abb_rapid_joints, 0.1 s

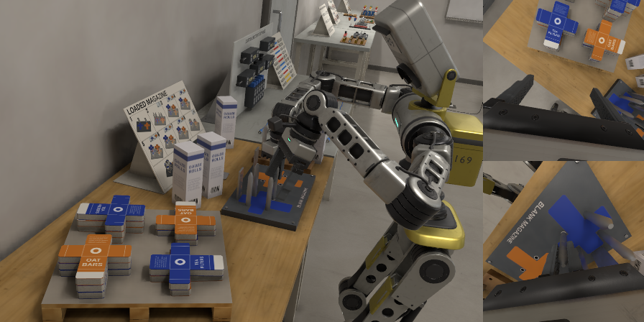R joints 93 12 -98 87 -86 83 -70, 442 4 104, 0 -1 -100, 59 81 0, 15. L joints 79 76 -51 116 -99 104 -126, 417 382 266, 35 13 -93, 34 -94 0, 110. Torso joints 429. Base. Camera 358 1423 771, 13 -91 -40, -98 -18 9
T_ROB_R: MoveAbsJ [93.4,12.0,-98.2,86.6,-86.3,83.0,-69.6], vmax, fine, tool0;
T_ROB_R: g_MoveTo 15.2;
T_ROB_L: MoveAbsJ [78.7,76.5,-51.1,115.5,-99.3,104.2,-126.5], vmax, fine, tool0;
T_ROB_L: g_MoveTo 110.0;
Set_torso [429.0];
Set_base [0.0,0.0,0.0];

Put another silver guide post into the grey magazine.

T_ROB_R: MoveAbsJ [92.9,11.9,-98.6,86.5,-86.7,82.5,-69.6], vmax, fine, tool0;
T_ROB_R: g_MoveTo 0.2;
Set_base [-0.1,0.0,0.0];
